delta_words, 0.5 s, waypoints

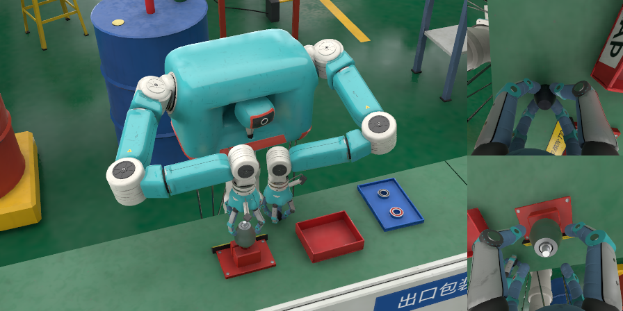R -10 1147 1093, 0 100 0, -76 0 65, 73, tips 0 -43 123, 44 0 123, 0 44 123, -44 0 123. L 89 1278 1244, 0 100 0, 96 0 -28, 23, tips 0 18 121, 18 0 123, 0 -18 122, -18 0 122. Base. Camera 1304, -2 64 77, 100 4 0

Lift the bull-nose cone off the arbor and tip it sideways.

R down 47 near 1 close 17t500509500i491500500m500491500r509500500 L left 1 down 12 away 1 close 14t500471479i458499462m501542463r540499465 B500500500
